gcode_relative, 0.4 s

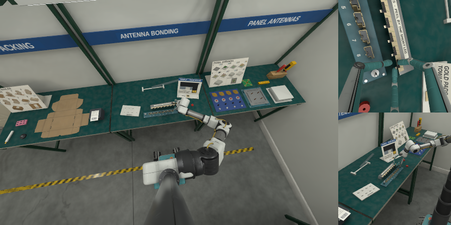R 619 -184 34, 41 14 -90, 70 -68 22, 16, tips 0 -14 199, 13 8 199, -12 7 199. Base. Camera 37 -17 1161, 41 -6 -91, -16 -99 0

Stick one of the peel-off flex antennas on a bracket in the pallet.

G91 G1 X0.7 Y-0.2 Z4.7 A0.0 B0.0 C0.0 S14.2
